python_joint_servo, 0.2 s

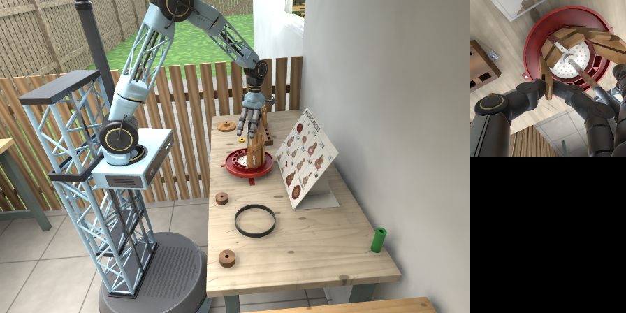R joints -24 28 17 109 -14 50 158, 546 345 195, -4 -9 -99, -34 -94 10, 3, tips 0 -13 175, 30 95 176, 0 13 177, -30 106 172. Torso joints 508. Base. Camera 641 -891 829, -14 83 -54, 99 12 -6
arm.servo_j([-0.413, 0.492, 0.289, 1.896, -0.244, 0.872, 2.758])
arm.gripper.move(0.003)
arm.move_thumb(0.000, -0.013, 0.175)
arm.move_index(0.030, 0.095, 0.176)
arm.move_middle(0.000, 0.013, 0.177)
arm.move_ring(-0.030, 0.106, 0.172)
torso.move(0.508)
base.move(0.000, 0.000, 0.000)

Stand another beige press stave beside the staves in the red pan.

arm.servo_j([-0.421, 0.511, 0.278, 1.911, -0.253, 0.835, 2.767])
arm.gripper.move(0.000)
arm.move_thumb(0.000, 0.000, 0.169)
arm.move_middle(0.000, -0.007, 0.168)
arm.move_ring(-0.030, 0.105, 0.172)
